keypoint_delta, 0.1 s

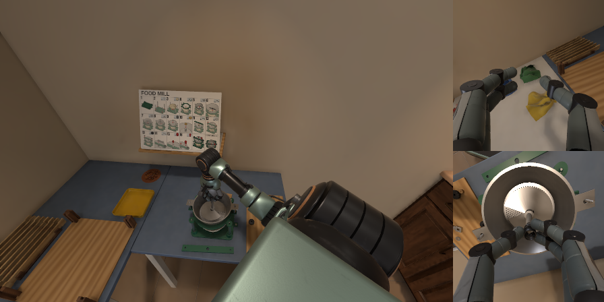R -65 664 460, 0 100 0, -92 0 38, 10, tips 0 -14 145, 12 11 146, -12 14 146. L -584 532 -57, -91 34 23, 36 39 85, 32, tips 0 25 145, 12 -24 147, -12 -24 147. Base. Head -48 40. Camera 896, 0 64 77, 100 0 0

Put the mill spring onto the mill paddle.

R500508500491500504509500496t500504498i500496499m500497498 L500500500502502504499498496t500501500i500500500m500499500 B500500500
